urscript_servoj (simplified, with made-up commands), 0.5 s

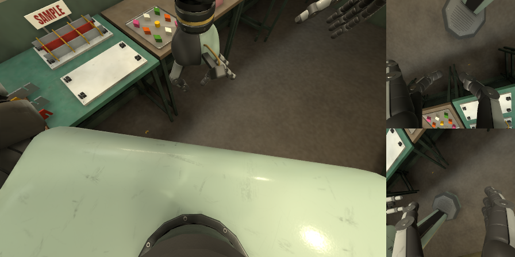R joints 150 53 -125 103 -71 45 -149, 514 -254 1145, 15 38 -91, 42 -86 -29, 126, tips 0 -75 145, 23 74 147, 0 74 147, -23 74 147. L joints 138 22 -97 127 -69 42 140, 344 38 1066, 0 -1 -100, -50 86 -1, 33, tips 0 26 145, 23 -100 131, 0 -24 147, -23 -103 129. Torso joints 647. Base. Head 9 69. Camera 109 7 1347, 35 5 -93, 15 -99 0
right: servoj([2.6261, 0.9200, -2.1898, 1.7957, -1.2443, 0.7838, -2.5985])
right: rq_move(0)
right: set_thumb([0.000, -0.075, 0.145])
right: set_index([0.023, 0.074, 0.147])
right: set_middle([0.000, 0.074, 0.147])
right: set_ring([-0.023, 0.074, 0.147])
left: servoj([2.4172, 0.3849, -1.6969, 2.2103, -1.2054, 0.7306, 2.4461])
left: rq_move(189)
left: set_thumb([0.000, 0.026, 0.145])
left: set_index([0.023, -0.100, 0.131])
left: set_middle([0.000, -0.024, 0.147])
left: set_ring([-0.023, -0.103, 0.129])
set_torso([0.647])
set_base([0.000, 0.000, 0.0000])
set_head([0.1494, 1.2016])

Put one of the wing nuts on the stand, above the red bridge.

left: rq_move(0)
left: set_thumb([0.000, 0.076, 0.145])
left: set_index([0.023, -0.104, 0.128])
left: set_middle([0.000, -0.074, 0.146])
